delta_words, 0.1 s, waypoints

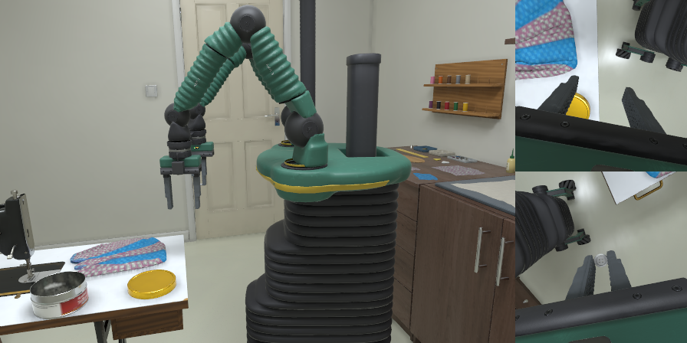R -221 346 1354, 0 100 -1, -100 0 4, 21. L -228 344 1084, 0 100 -1, 100 0 -3, 70. Base. Camera 520, -1 23 97, 100 3 0

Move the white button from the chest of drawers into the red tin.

R left 1 near 4 tipaway 0 close 4 L left 1 down 1 near 4 tipaway 0 B505521511
